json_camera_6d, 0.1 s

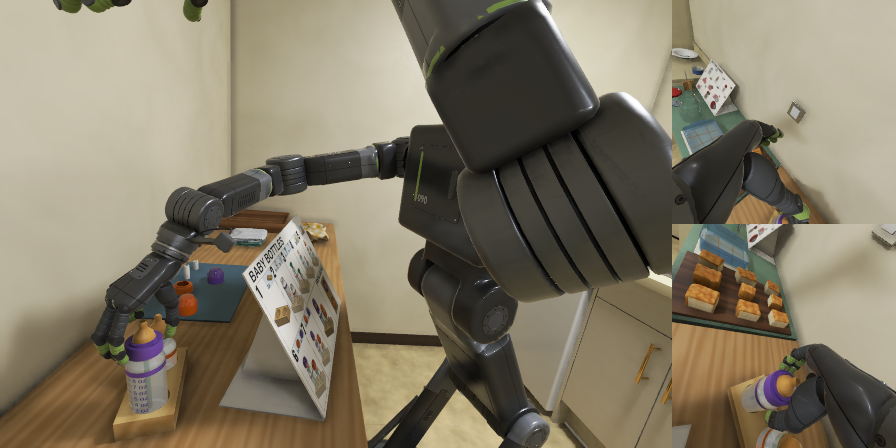R -302 187 493, -9 96 27, -53 18 -83, 60, tips 15 9 124, 24 84 126, 6 84 125, -10 41 63, -22 40 58. L -166 -193 257, -75 39 53, 44 -31 84, 96, tips 15 12 123, 21 -106 124, 4 -106 125, -13 -107 122, -28 -104 102. Base. Camera 1300, 9 -96 -26
{"right": {"position": [-0.302, 0.187, 0.493], "rotation": [0.842, 0.219, -0.494, -0.533, 0.185, -0.826], "gripper": 0.060, "thumb": [0.015, 0.009, 0.124], "index": [0.024, 0.084, 0.126], "middle": [0.006, 0.084, 0.125], "ring": [-0.010, 0.041, 0.063], "little": [-0.022, 0.040, 0.058]}, "left": {"position": [-0.166, -0.193, 0.257], "rotation": [-0.497, -0.866, -0.064, 0.435, -0.312, 0.845], "gripper": 0.096, "thumb": [0.015, 0.012, 0.123], "index": [0.021, -0.106, 0.124], "middle": [0.004, -0.106, 0.125], "ring": [-0.013, -0.107, 0.122], "little": [-0.028, -0.104, 0.102]}, "base": [0.000, 0.000, 0.000]}

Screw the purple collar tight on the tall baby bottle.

{"right": {"position": [-0.303, 0.187, 0.493], "rotation": [0.972, 0.136, -0.190, -0.218, 0.242, -0.945], "gripper": 0.061, "thumb": [0.015, 0.009, 0.124], "index": [0.024, 0.085, 0.126], "middle": [0.006, 0.084, 0.125], "ring": [-0.010, 0.041, 0.064], "little": [-0.021, 0.039, 0.059]}, "left": {"position": [-0.166, -0.193, 0.257], "rotation": [-0.497, -0.865, -0.063, 0.435, -0.312, 0.845], "gripper": 0.096, "thumb": [0.015, 0.012, 0.123], "index": [0.021, -0.106, 0.124], "middle": [0.004, -0.106, 0.125], "ring": [-0.013, -0.107, 0.122], "little": [-0.028, -0.104, 0.102]}, "base": [0.000, 0.000, 0.000]}
